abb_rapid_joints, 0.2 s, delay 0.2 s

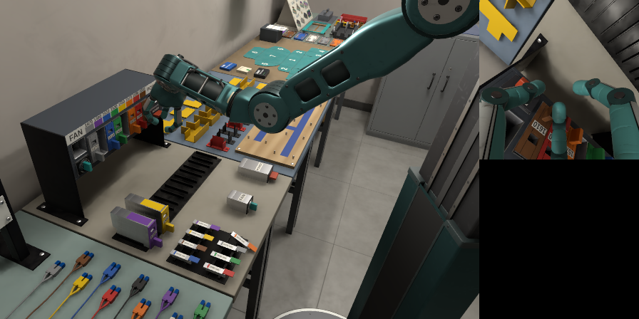R joints 32 37 62 -44 -66 -99, 546 -377 151, 28 -24 -93, 19 96 -19, 32, tips 0 -30 153, 26 15 152, -12 7 147. Torso joints 811. Base. Camera 395 551 684, -8 -81 -58, -100 4 7
MoveAbsJ [31.8,36.6,62.1,-43.6,-66.5,-99.0], vmax, fine, tool0;
g_MoveTo 32.3;
Set_thumb [0.0,-30.0,152.6];
Set_index [25.5,14.7,152.0];
Set_middle [-12.1,7.0,147.4];
Set_torso [811.3];
Set_base [0.0,0.0,0.0];

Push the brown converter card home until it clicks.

MoveAbsJ [32.3,25.7,83.2,-41.7,-73.7,-104.9], vmax, fine, tool0;
g_MoveTo 0.2;
Set_thumb [0.0,-13.5,146.3];
Set_index [5.6,3.2,143.8];
Set_middle [-4.3,2.9,143.3];
Set_base [0.7,0.0,-0.1];
